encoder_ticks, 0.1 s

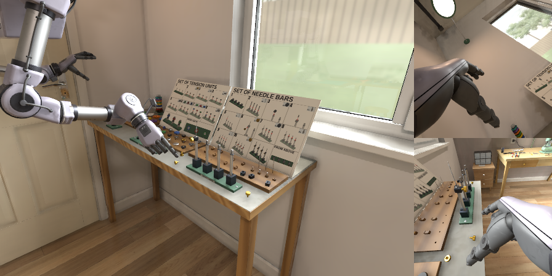R joints -30 -1 107 -45 -67 140, 279 -389 71, 56 -11 -82, -36 -92 -12, 70, tips 15 -12 123, 26 102 126, 5 44 74, -11 40 66, -27 38 59. L joints -58 15 135 1 28 -1, 289 257 330, 92 -15 -37, -34 20 -92, 96, tips 15 12 123, 26 -105 124, 5 -106 125, -16 -106 122, -40 -102 103. Torso joints 652. Base. Camera -230 -1058 434, 69 64 -35, 68 -73 1
1703,2041,3268,1534,1288,3636,70,15,-12,123,26,102,126,5,44,74,-11,40,66,-27,38,59,1392,2216,3587,2057,2370,2039,96,15,12,123,26,-105,124,5,-106,125,-16,-106,122,-40,-102,103,652,0,0,2048

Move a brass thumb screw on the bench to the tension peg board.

1706,2042,3257,1532,1294,3642,70,15,-10,124,26,101,126,5,44,74,-11,40,65,-27,37,59,1392,2216,3587,2057,2369,2039,96,15,12,123,26,-105,124,5,-106,125,-16,-106,122,-40,-102,103,652,0,0,2048
